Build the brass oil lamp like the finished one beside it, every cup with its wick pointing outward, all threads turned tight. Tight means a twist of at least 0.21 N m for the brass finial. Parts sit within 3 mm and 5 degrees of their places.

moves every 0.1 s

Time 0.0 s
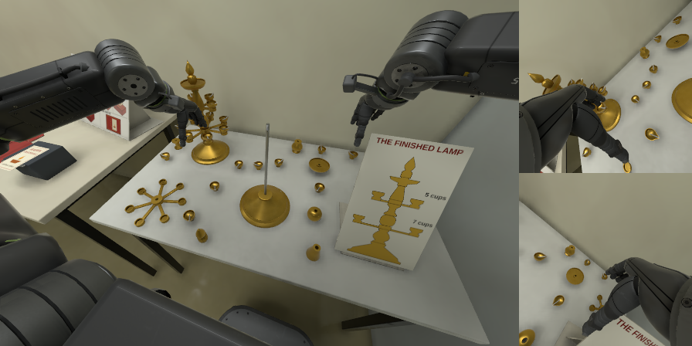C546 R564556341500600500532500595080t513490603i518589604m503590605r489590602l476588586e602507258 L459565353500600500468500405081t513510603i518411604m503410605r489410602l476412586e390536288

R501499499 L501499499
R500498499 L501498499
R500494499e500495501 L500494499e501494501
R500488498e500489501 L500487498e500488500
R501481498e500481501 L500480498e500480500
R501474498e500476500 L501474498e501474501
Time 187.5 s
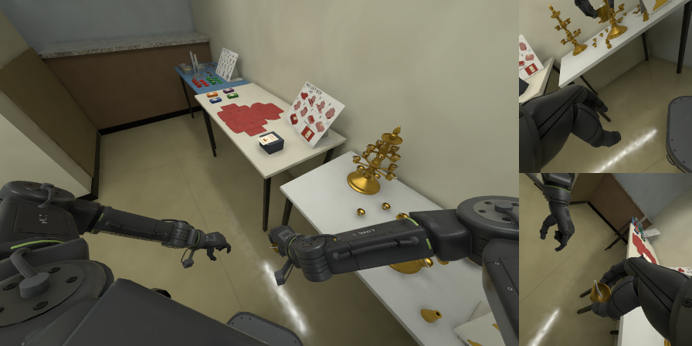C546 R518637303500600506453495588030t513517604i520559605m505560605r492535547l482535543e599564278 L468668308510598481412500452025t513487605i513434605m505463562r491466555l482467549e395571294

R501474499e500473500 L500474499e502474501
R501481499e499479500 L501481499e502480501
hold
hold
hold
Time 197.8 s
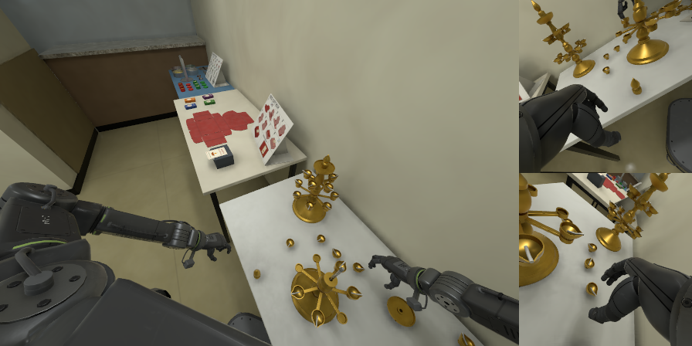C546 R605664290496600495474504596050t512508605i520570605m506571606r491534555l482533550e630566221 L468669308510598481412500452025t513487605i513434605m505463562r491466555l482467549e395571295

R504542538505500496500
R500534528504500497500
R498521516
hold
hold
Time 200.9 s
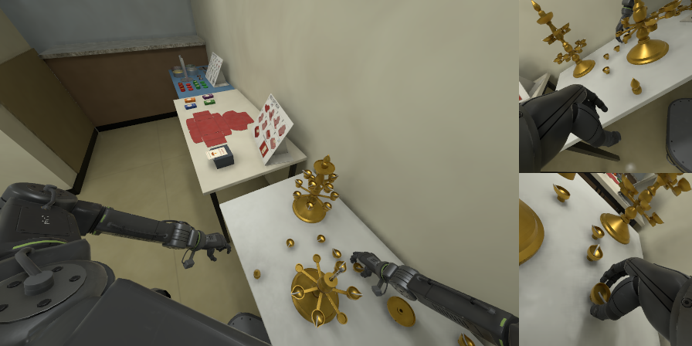C546 R603689302500600500474500596037t513513605i520563606m506563606r491534555l482533550e620588234 L468669308510598481412500452025t513487605i513434605m505463562r491466555l482467549e395571294

Rt500504500i500494500m500494500
Rt500505500i500494500m500494500
Rt500500499i500494500m500494500
Rt500504499i499498499m500498499
Rt501510498i499497499m500497498r500500498l501500499
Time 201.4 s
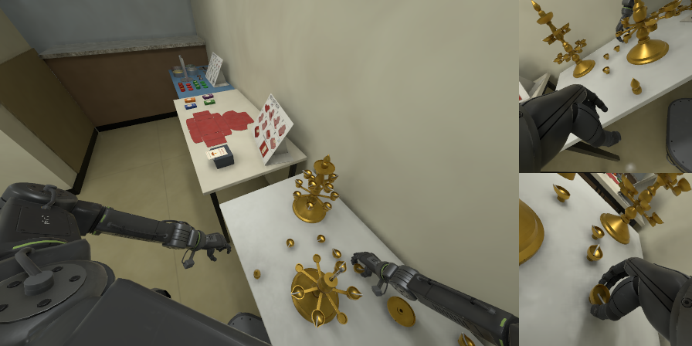C546 R603689302500600500474500596031t512514604i520558605m506558606r491534555l482533550e620588234 L468669308510598481412500452025t513487605i513434605m505463562r491466555l482467549e395571294

Rt501516498i499497499m499497498l501500498
Rt501514498i499495499m499495498r500500497
R499496500t501513498i499493499m500493498l501500498
R499491500i499492498r500500498l501500498
R497480499500499499500r500500498
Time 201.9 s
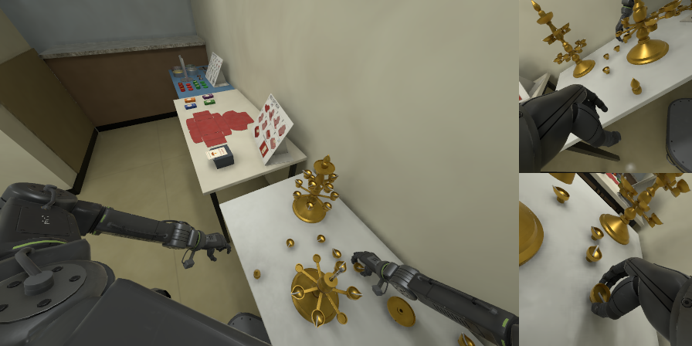C546 R603688302500600500474500596029t513516605i520558606m506558605r491534552l483533547e620587234 L468669308510598481412500452025t513487605i513434605m505463562r491466555l482467549e395571294

R493466498498497499500r500500498l500500498
R487452496495493497500
R480441495492488496500i499494499r500500498l500500498
R475437492490483494500
R474437491490479494500
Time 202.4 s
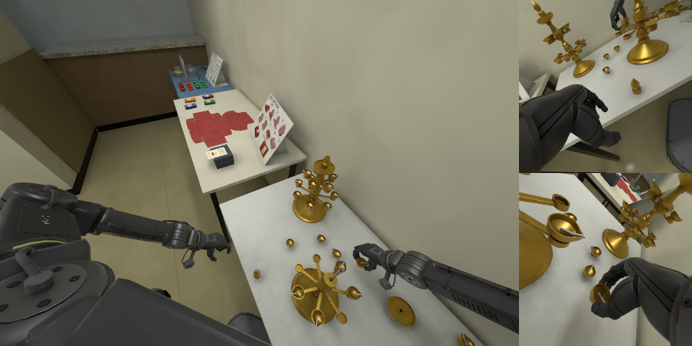C546 R597668301506600493461509592030t513516605i520558606m506558605r492534549l482533544e626574233 L468669308510598481412500452025t513487605i513434605m505463562r491466555l482467549e395571294

R475440490491476495500m499494498r500501498l500501499
R477445491493475496500
R478451493495474497500e504472501
R478457495497473498500
R477464497498473499500
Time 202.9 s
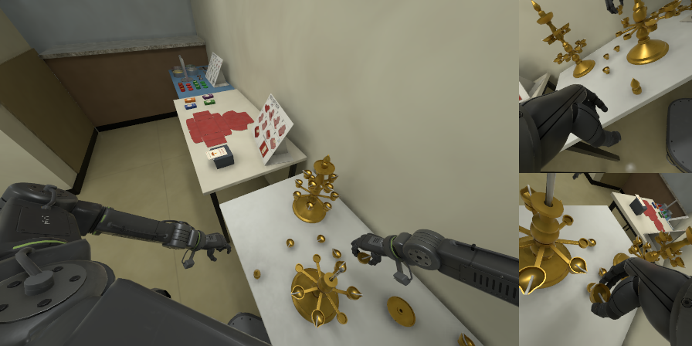C546 R589647299516598490433518572030t513516605i520559606m505558605r492534548l482534543e629559234 L468669308510598481412500452025t513487605i513434605m505463562r491466555l482467549e395571294

R475470500499473500500
R473478502500474501500
R471485503500474502500
R471492504500474503500
R472497505500474503500
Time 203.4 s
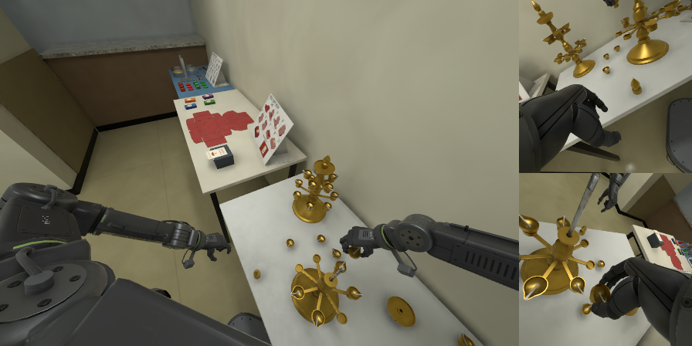C546 R578640300517598495412517544030t513516605i520559606m505558605r492534548l482534543e628557239 L468669308510598481412500452025t513487605i513434605m505463562r491466555l482467549e395571294

R473501504500474503500
R474504505501475504500
R475506504500475504500t500513497i500493498r500501499l500501499e488510525
R477507504500475505500e487511525
R478508503500475505500
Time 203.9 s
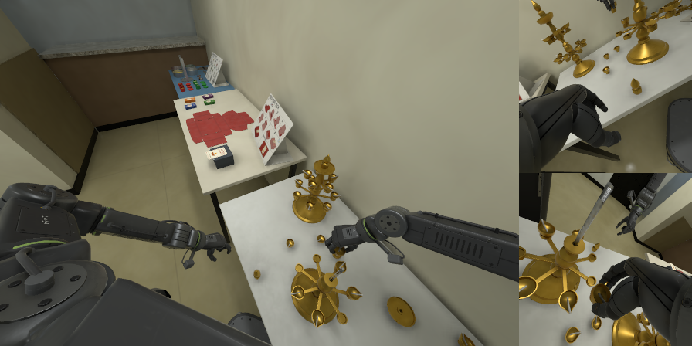C546 R568642302512599501401512510029t512516604i520558605m505558605r492535547l482535542e624560249 L468669308510598481412500452025t513487605i513434605m505463562r491466555l482467549e395571294

R479509503500475505500
R480509504500475505500
R481510504499475504500
R482510504499475504500
R482511503498475504500
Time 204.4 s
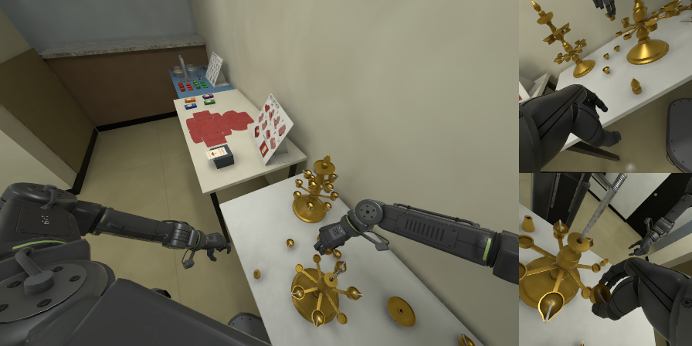C546 R560646304506600502403506475029t512516604i521558605m505558605r492535547l482535542e617566258 L468669308510598481412500452025t513487605i513434605m505463562r491466555l482467549e395571294

R483512503498475504500e477515525
R483515502498476504500e475515525
R487513502498480503500
R491508500
hold
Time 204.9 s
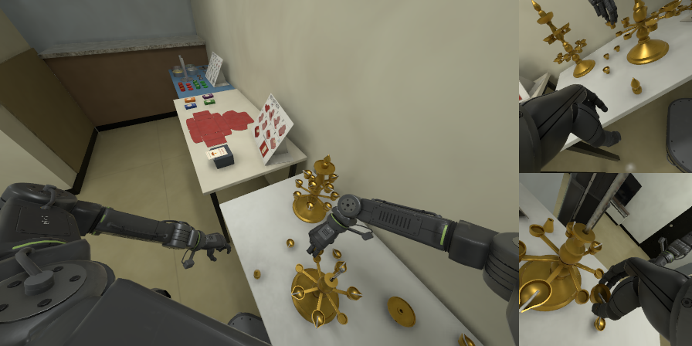C546 R554651305501600500414501449029t512516604i521558605m505558605r492535547l482535542e609572266 L468669308510598481412500452025t513487605i513434605m505463562r491466555l482467549e395571294

hold
hold
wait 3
R501500499
R502500499
Rt502513498r500501500
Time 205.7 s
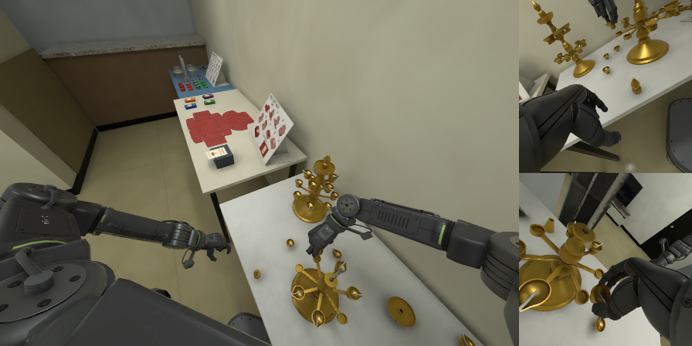C546 R554652305501600500414501449029t512516604i521558605m505558605r492535547l482535542e609572267 L468669308510598481412500452025t513487605i513434605m505463562r491466555l482467549e395571294

hold
hold
R503505494500500501500
R505510490500500502500
R505514489
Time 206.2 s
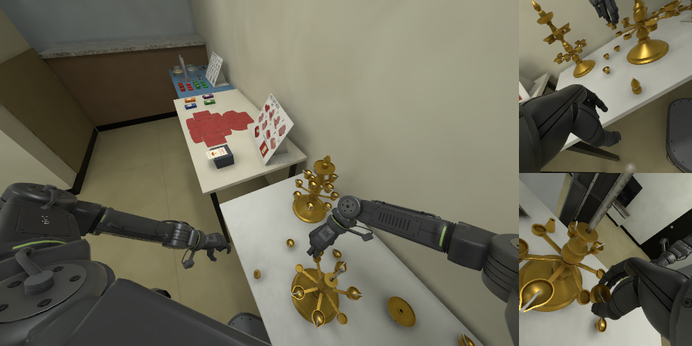C546 R555653304500600500414500449029t512516604i521558605m505558605r492536547l482535542e609573265 L468669308510598481412500452025t513487605i513434605m505463562r491466555l482467549e395571294

R504514491
R503512495
R501510497
R500508499
R500506499
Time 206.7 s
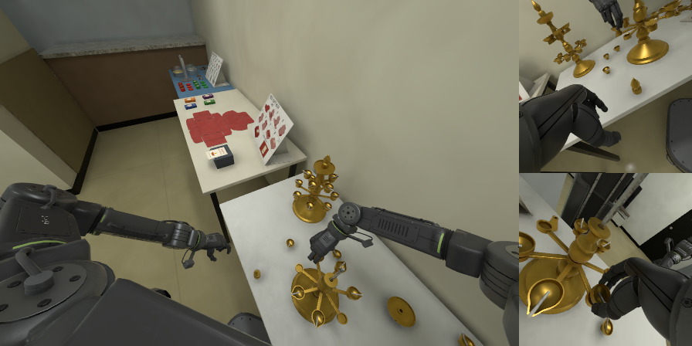C546 R556658303499600500414499449029t512516604i521558605m505558605r492536547l482535542e609576264 L468669308510598481412500452025t513487605i513434605m505463562r491466555l482467549e395571294

R501504499
hold
hold
hold
R500500499t501507499i499497499m500497499
Rt501500500i500500501m500499500
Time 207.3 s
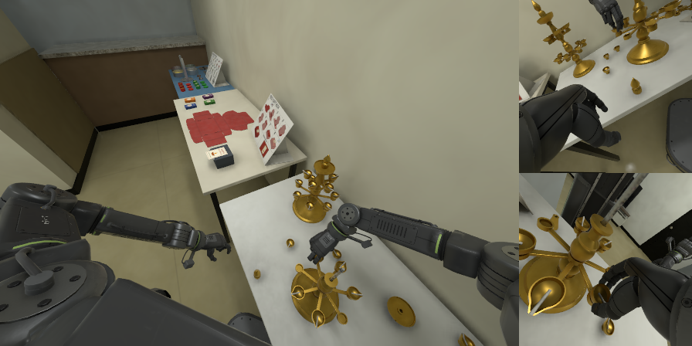C546 R556659303499600500414499449030t512516604i520559605m505558605r492536547l482535542e609577264 L468669308510598481412500452025t513487605i513434605m505463562r491466555l482467549e395571294

Rt500499500i500501500m500501500
Rt500498500i500501500m500502500
Rt500498500i500502500m500503500
Rt500497500i500503500m500503500
Rt500493500i500509500m500509500r500499503l501498502
Rt500494500i500510500m500509500l500498504
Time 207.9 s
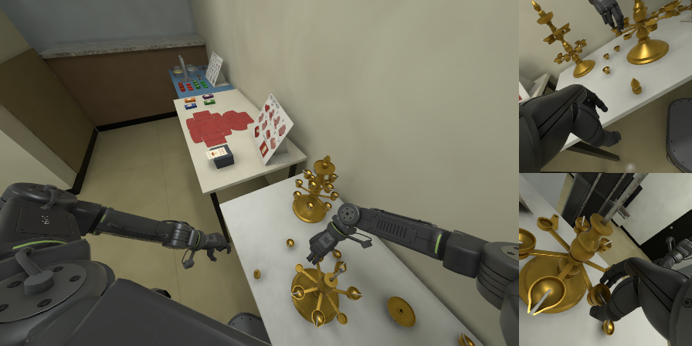C546 R556659303499600500414499449043t512509605i520566606m505566606r492535548l482534543e609577264 L468669308510598481412500452025t513487605i513434605m505463562r491466555l482467549e395571294

Rt500497500r500498506l500499503
Rl500500505
Rr500500503
Rr500500502
Rr500500502
Rl500500501
R500498498
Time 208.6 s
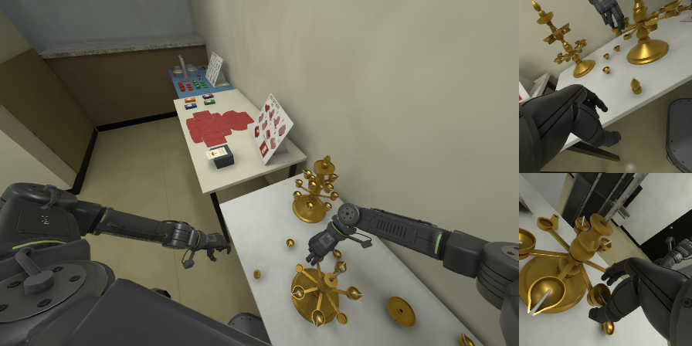C546 R556659303499600500414499449050t512508605i520571606m505570606r492534555l482533549e609577264 L468669308510598481412500452025t513487605i513434605m505463562r491466555l482467549e395571294

R500497498
R500493499
R501487499
R504478501500499500500e506486500
R511470503e509481498
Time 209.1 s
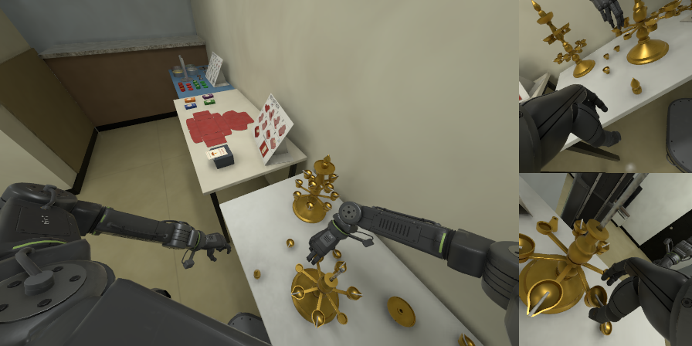C546 R556656303499600500414499449050t512508605i520571606m505570606r492534555l482533550e610575264 L468669308510598481412500452025t513487605i513434605m505463562r491466555l482467549e395571294

R525469502501497500500e514480492
R542475495501496499500e519482484
R555485486502495499500e524485474
R562495476502494499500e525489468
R562503468502494498500e524492465
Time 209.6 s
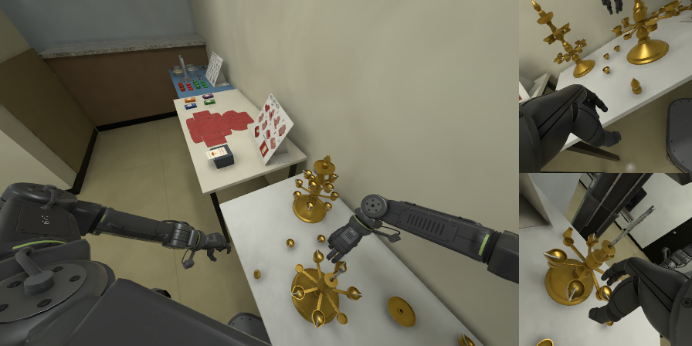C546 R572647300500600503417501444050t512508605i520571606m505570606r492534555l482533550e618567256 L468669308510598481412500452025t513487605i513434605m505463562r491466555l482467549e395571294

R560507463501493498500
R557510459501494498500
R555512456501493498500
R554514454501494498500
R552515452501494498500e513496463
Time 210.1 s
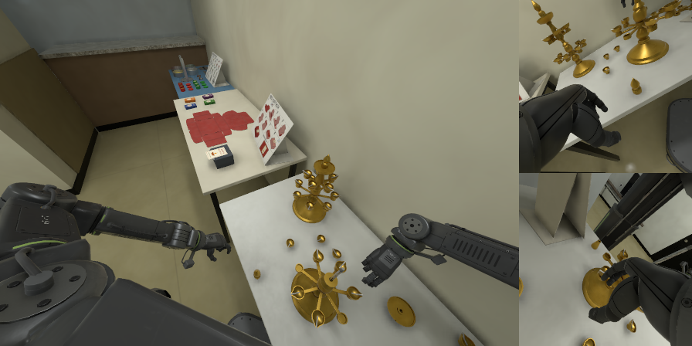C546 R595651285501600505422504437050t512508605i520571606m505570606r492534555l482533550e626566240 L468669308510598481412500452025t513487605i513434605m505463562r491466555l482467549e395571294

R550515450500494498500
R548515449500494497500
R546516448499494497500
R544516447499495497500
R542517445499495497500
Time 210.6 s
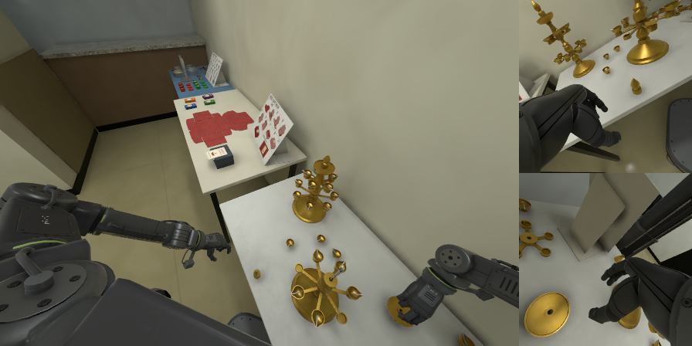C546 R614658264504600505428506431050t512508605i520571606m505570606r492534555l482533550e630565225 L468669308510598481412500452025t513487605i513434605m505463562r491466555l482467549e395571294

R540516444498495497500
R538517442497496497500
R536517441497496497500
R534517440496496496500
R532517439495496496500
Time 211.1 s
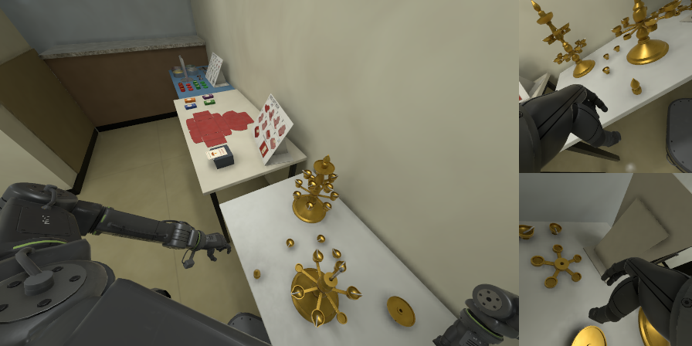C546 R629665242507600502432507427050t512508605i520571606m505570606r492534555l482533550e630564213 L468669308510598481412500452025t513487605i513434605m505463562r491466555l482467549e395571295

R528517438495497496500
R525517437494497496500e499499486
R521517436494498495500e499500488
R517517435493498495500e498502487
R511516433492498495500
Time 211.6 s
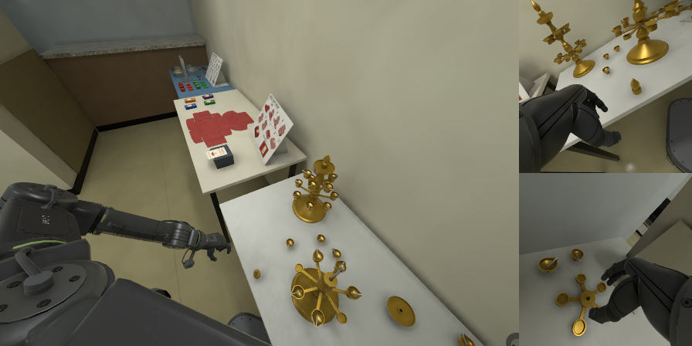C546 R640672216513599495435504424050t512508605i520571606m505570606r492534555l482533550e629564207 L468669308510598481412500452025t513487605i513434605m505463562r491466555l482467549e395571295

R504515432492498494500
R496513435492498494500
R488511443493499495500
R486507458495499497500
R489503475497500498500
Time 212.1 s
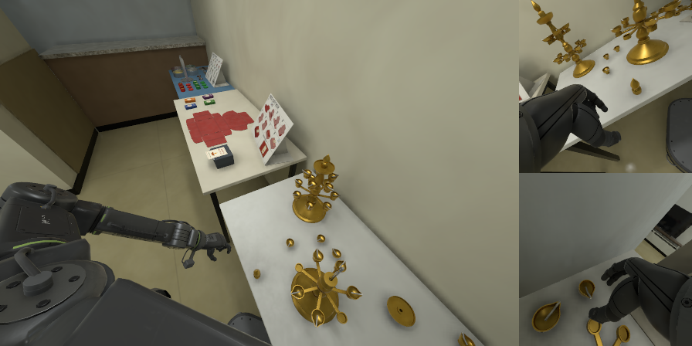C546 R639677192520597485437501422050t512508605i520571606m505570606r492534555l482533550e629565202 L468669308510598481412500452025t513487605i513434605m505463562r491466555l482467549e395571295

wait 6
R499500500
hold
hold
hold
R501506495500498500500
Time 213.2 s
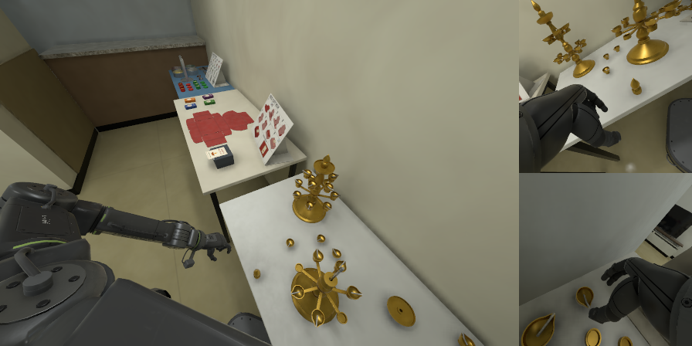C546 R637678189520597484437500422050t512508605i520571606m505570606r492534555l482533550e628565202 L468669308510598481412500452025t513487605i513434605m505463562r491466555l482467549e395571295

R504514490500496500500
R506522488500495500500
R508525488500495500500e495524510
R507525491e494525508
R505521493
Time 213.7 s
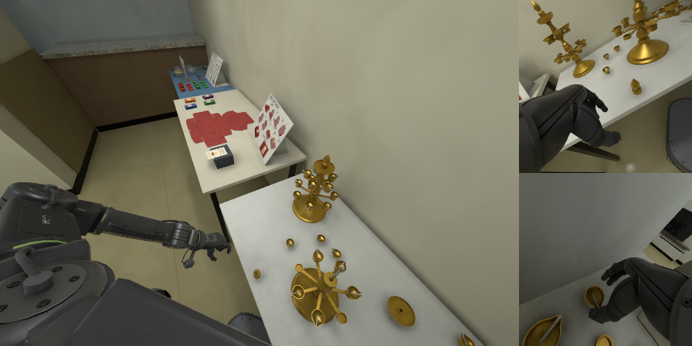C546 R640686186521597485441500419050t512508605i520571606m505570606r492534555l482533550e627573205 L468669308510598481412500452025t513487605i513434605m505463562r491466555l482467549e395571295

R502514495
hold
hold
hold
hold
Rt500505500i499496500m500495500
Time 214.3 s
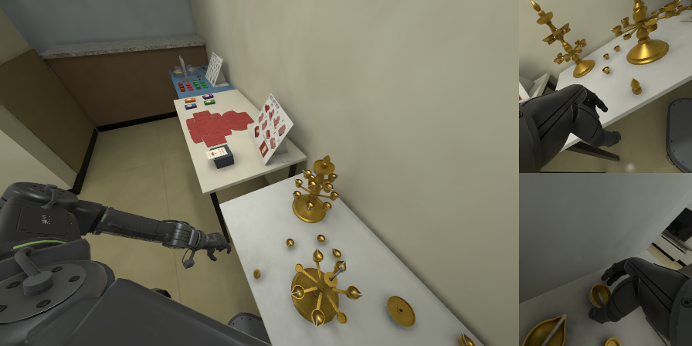C546 R640689185521597485442500419050t512508605i520571606m505570606r492534555l482533550e626576206 L468669308510598481412500452025t513487605i513434605m505463562r491466555l482467549e395571295

hold
Ri500496500m500494500
Rt500504500i500495500m500494500
Rt500504500i500495500m500494500
Rt500504500i500494500m500494500
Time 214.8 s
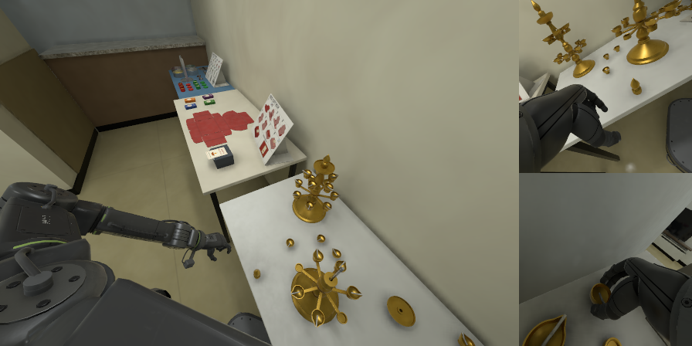C546 R640689185521597485442500419035t513514605i520563606m505561606r492534555l482533550e626576206 L468669308510598481412500452025t513487605i513434605m505463562r491466555l482467549e395571295

Rt500504500i500494500m500494500
Rt500499500i500493500m500499500
Ri500493500m500500499
Rt500504499i500498499m500497498
R500500500t501511498i500498498m500494498r500500499l501500499
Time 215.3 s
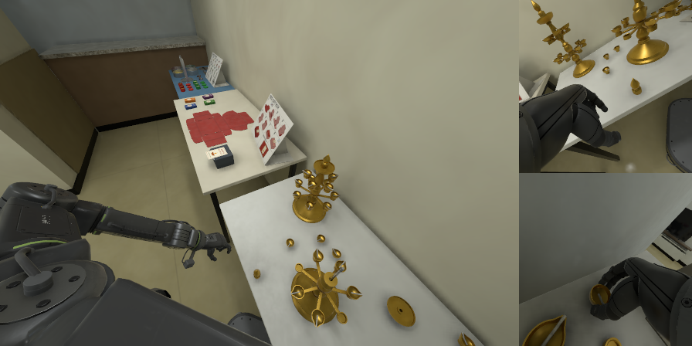C546 R640689185521597485442500419032t512514605i520558606m505558605r492534555l482533550e626576206 L468669308510598481412500452025t513487605i513434605m505463562r491466555l482467549e395571295

Ri499498499m500495499r500500497l501500498
R500497499i499496499
R499491499t501510499m500495499l500500498
R497482505500501500500r500500498l500500498
R493473515500503500500m500494498r500500498
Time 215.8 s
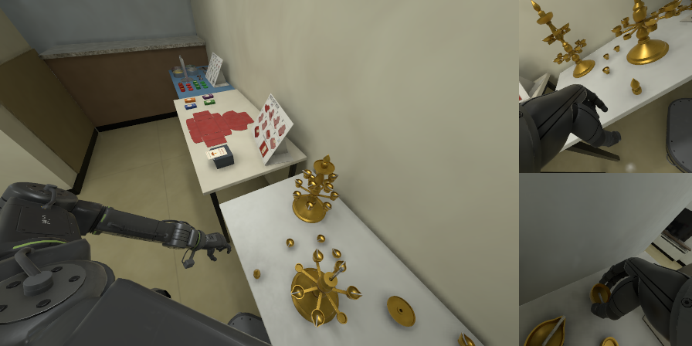C546 R640686185521597485441500419030t513515604i520559605m505558605r492534552l482533547e627574205 L468669308510598481412500452025t513487605i513434605m505463562r491466555l482467549e395571295

R489468530501508500500i499495499r500500498l500500498
R486468545501513500500t501512498i499494499r500500498
R484470557502518500500t501513498m500493498r500500498l500501498
R484471564502521500500r500500498
R483472566502523500500r500501498l500501498
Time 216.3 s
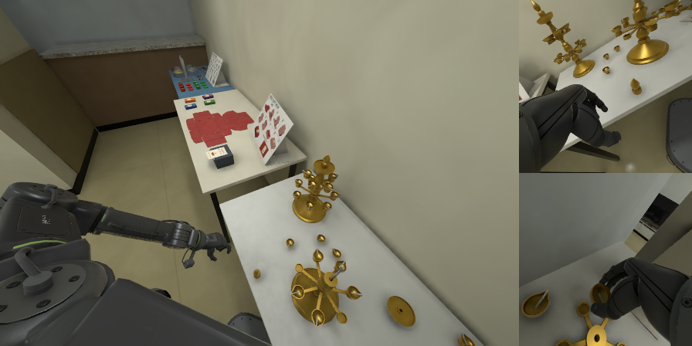C546 R635674205518597483426502433030t513516605i520558606m505558605r492534549l482534544e629566203 L468669308510598481412500452025t513487605i513434605m505463562r491466555l482467549e395571295

R483472566502524500500
R483473563502525500500
R484474560502526499500
R484476555502526499500t500513498r499501499l500501500
R485477551502526499500
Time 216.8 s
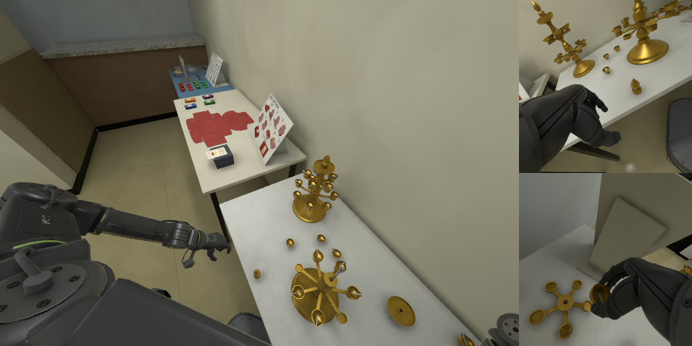C546 R629664229513597480408505462030t513516605i520558606m505558605r492535547l482535543e629564205 L468669308510598481412500452025t513487605i513434605m505463562r491466555l482467549e395571295

R485479548502526500500
R485480545502526500500
R485480543501526499500
R486481540501526499500
R486481538501526499500
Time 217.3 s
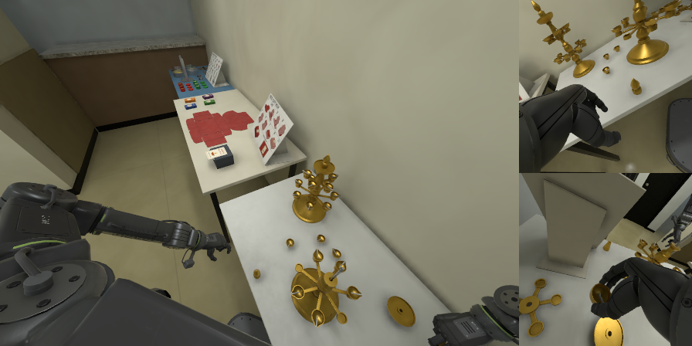C546 R623656247507597478400507497030t513516605i520558606m505558605r491536547l482535543e630563208 L468669308510598481412500452025t513487605i513434605m505463562r491466555l482467549e395571295

R486482537502526499500
R486483535502526499500
R485483534501525499500e501494502
R485484532501525499500e501494502
R484484532501525499500
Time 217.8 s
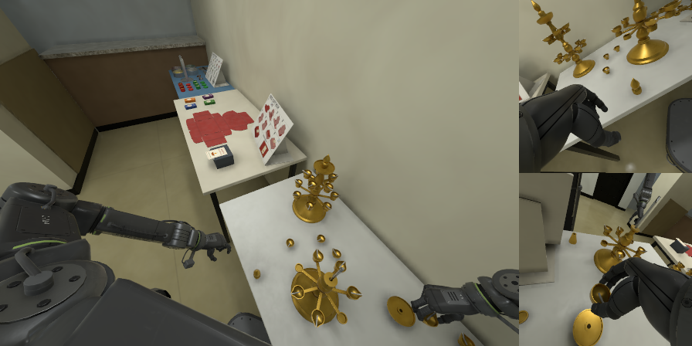C546 R617649262501597477406508532030t513516605i520558606m505558605r491536547l482535543e630562208 L468669308510598481412500452025t513487605i513434605m505463562r491466555l482467549e395571295

R484484530501526499500
R483484530501526499500
R482484529501526499500
R481485528501526500500
R479485527501526500500
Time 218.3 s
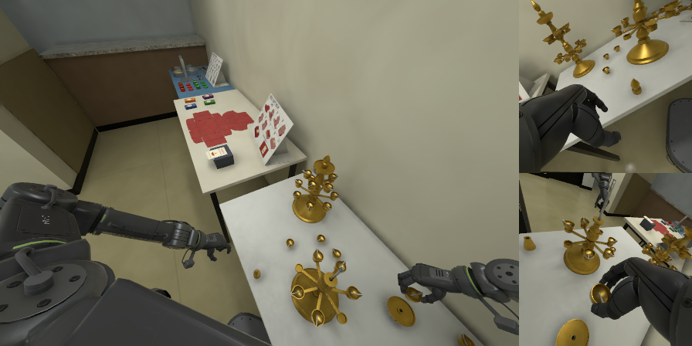C546 R610643274494598479424509564030t513516605i520558606m505558605r491536547l482535543e630560208 L468669308510598481412500452025t513487605i513434605m505463562r491466555l482467549e395571295

R478486526501525500500
R475486525501525500500
R472487523501525500500
R469489519501526501500
R465491514501526501500
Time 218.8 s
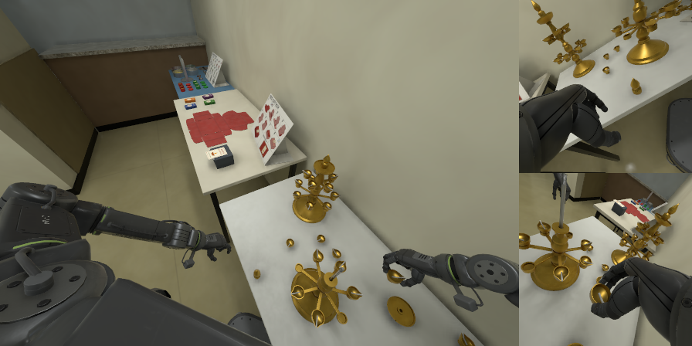C546 R600639284488598482450510586030t513516605i520558606m505558605r491536547l482535543e630559208 L468669308510598481412500452025t513487605i513434605m505463562r491466555l482467549e395571295

R462495506501526501500
R460498498501526501500
R459503489502526502500
R460507481502526503500
R463511474503526503500
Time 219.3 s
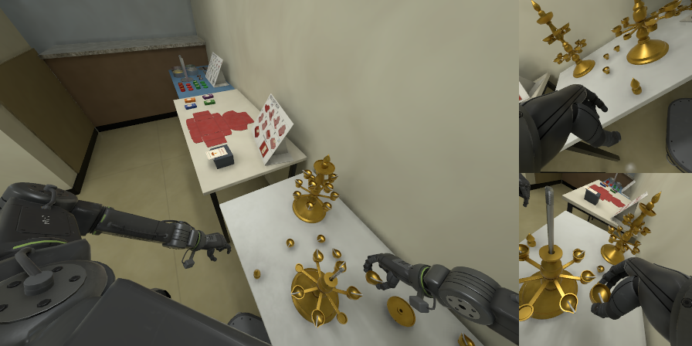C546 R584640281481598489484508598030t512516605i520558606m505558605r491536547l482535543e630560206 L468669308510598481412500452025t513487605i513434605m505463562r491466555l482467549e395571295

R465514468504526503500
R468517464504525503500
R470520461505525503500
R473521460506524503500
R476523461506523502500e496522500
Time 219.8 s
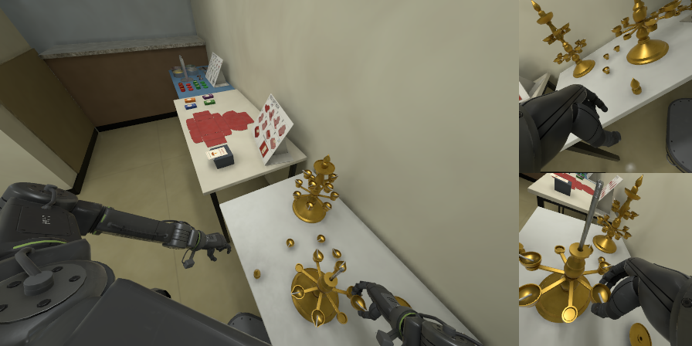C546 R572648267476597501518503598030t512516605i520558606m505558605r491536547l482535543e629565203 L468669308510598481412500452025t513487605i513434605m505463562r491466555l482467549e395571295

R481518468505518502500
R488511480
hold
hold
Rm500492497r500501500
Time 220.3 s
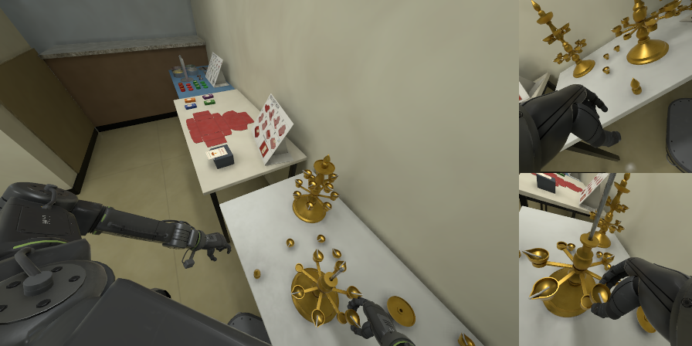C546 R568652261475597508530500595030t512516605i520558606m505558605r491536547l482535543e628570203 L468669308510598481412500452025t513487605i513434605m505463562r491466555l482467549e395571295

R500500499
R499501499
R496505500500501499500
R492510501500501498500
R491513501
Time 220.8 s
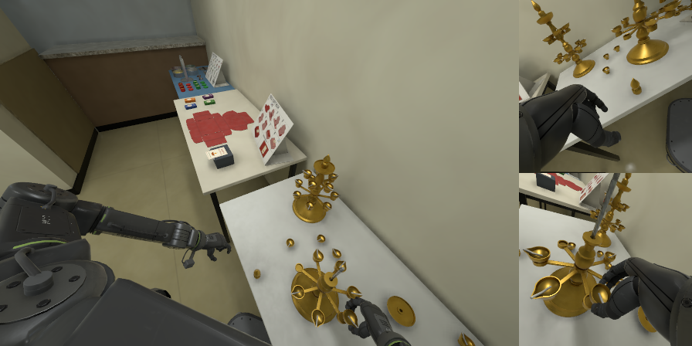C546 R566654261477597508531500595030t512515605i520558606m505557605r491536547l482535543e627572205 L468669308510598481412500452025t513487605i513434605m505463562r491466555l482467549e395571295

R493514501
R496511500500500499500
R498509499
R499508499
R500507499
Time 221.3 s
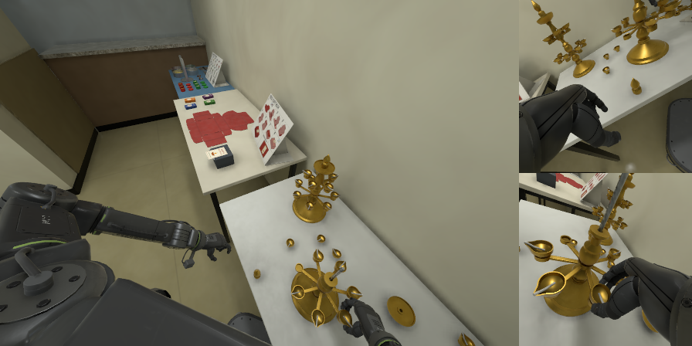C546 R565658261478597508531500595030t512515605i520558606m505557605r491536547l482535543e626577207 L468669308510598481412500452025t513487605i513434605m505463562r491466555l482467549e395571295

hold
hold
hold
Rt500510498i500496499m500494498
Rt500503500i500499500m500498500
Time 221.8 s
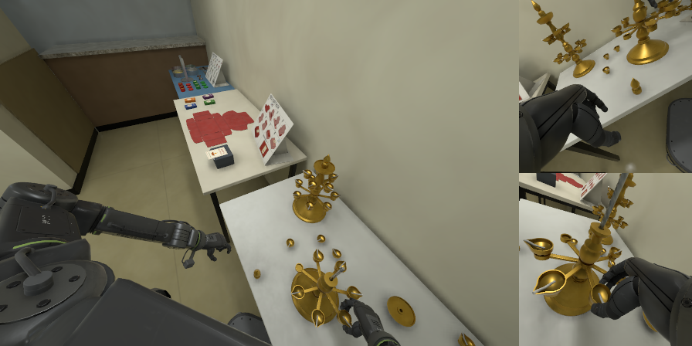C546 R565659261478597508531500595030t512515605i520558606m505557605r491536547l482535543e626578207 L468669308510598481412500452025t513487605i513434605m505463562r491466555l482467549e395571295

Rt500499500i500501500m500501500
Rt500499500i500502500
Rt500498500i500502500m500502500
Rt500498500i500503500m500503500
Rt500495500i500507500m500507500r500499501l500499501
Rt500493500i500510500m500511500r500500503
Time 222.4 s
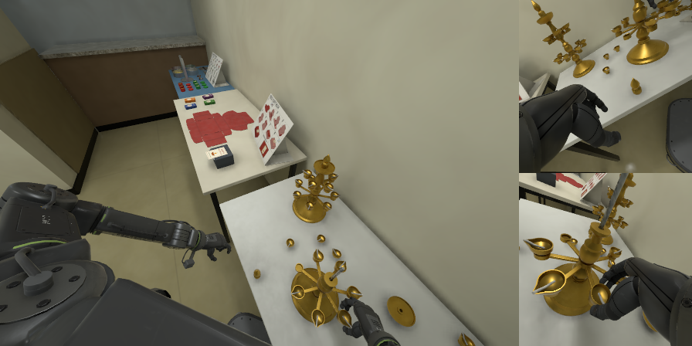C546 R565659261478597508531500595038t512511605i520563606m505562605r491536547l482535543e626578207 L468669308510598481412500452025t513487605i513434605m505463562r491466555l482467549e395571295

Rt500496500r500499504l500499503
Rm500505500l501498505
Rr500498504
Rr500499504l500500502
Rr500499503l500500502
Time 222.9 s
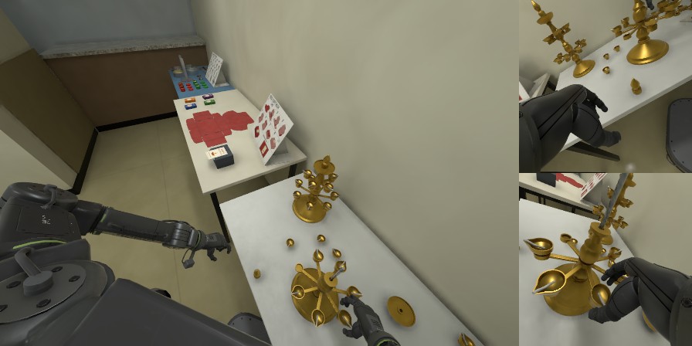C546 R565659261478597508531500595050t512507605i520571606m505571605r492534553l482533548e626578208 L468669308510598481412500452025t513487605i513434605m505463562r491466555l482467549e395571295

R500498499
R500496499r500500501
R500490499
R500484501
R505477511501503500500t500501500
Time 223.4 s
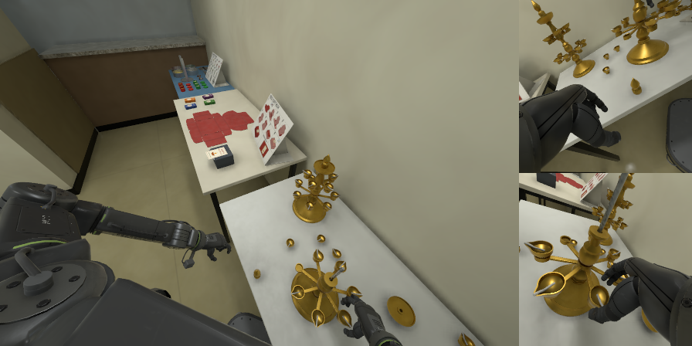C546 R565657261478597507531500595050t512507605i520571606m505571605r492534555l482533550e626576207 L468669308510598481412500452025t513487605i513434605m505463562r491466555l482467549e395571295

R511473524504507500500
R519473536506513500500
R528475543508519499500
R537479545507522497500
R546482544506523495500e502496515
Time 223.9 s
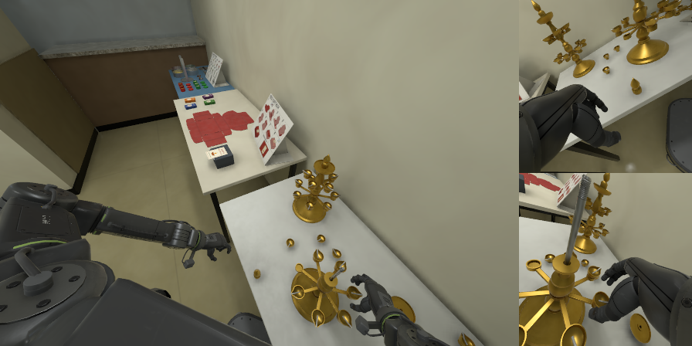C546 R574647275481597518547493588050t512508605i520571606m505571605r492534555l482533550e628574209 L468669308510598481412500452025t513487605i513434605m505463562r491466555l482467549e395571295

R555489538502523492500
R562495531498522491500
R567502520494521490500
R570508510490519489500
R571514500487517490500
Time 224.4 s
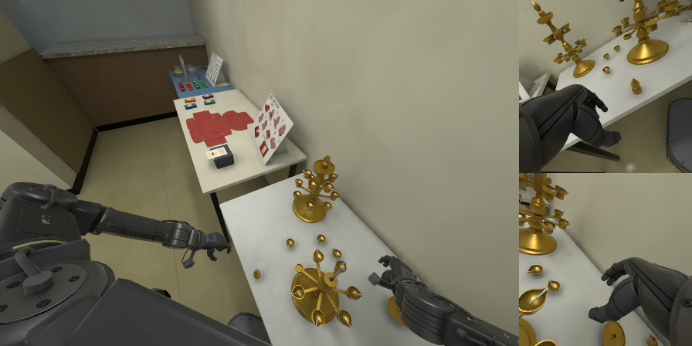C546 R598645287498598518570489571050t512508605i520571606m505571605r492534555l482533550e629571212 L468669308510598481412500452025t513487605i513434605m505463562r491466555l482467549e395571295

R570518491485515490500
R568521484484513492500
R566524478484512493500
R563526472485510494500e501495498
R561527468486509495500
